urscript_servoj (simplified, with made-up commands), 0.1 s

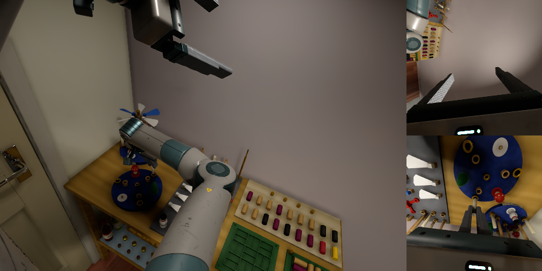R joints 78 -11 -95 79 -122 82 -98, 593 230 906, 35 6 -93, -19 98 -1, 13. L joints 135 18 -75 117 77 -94 46, 518 -38 1504, 87 -20 -44, 46 65 61, 128. Torso joints 762. Base. Camera 163 -259 1610, 66 40 -63, 60 -79 12
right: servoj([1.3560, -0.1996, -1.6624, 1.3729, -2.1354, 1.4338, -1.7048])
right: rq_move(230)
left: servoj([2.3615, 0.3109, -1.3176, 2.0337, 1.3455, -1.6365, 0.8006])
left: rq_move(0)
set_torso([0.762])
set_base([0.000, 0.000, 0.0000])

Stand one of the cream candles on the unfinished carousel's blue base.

right: servoj([1.3515, -0.1950, -1.6627, 1.3768, -2.1402, 1.4260, -1.7021])
right: rq_move(255)
set_base([0.000, 0.000, 0.0003])
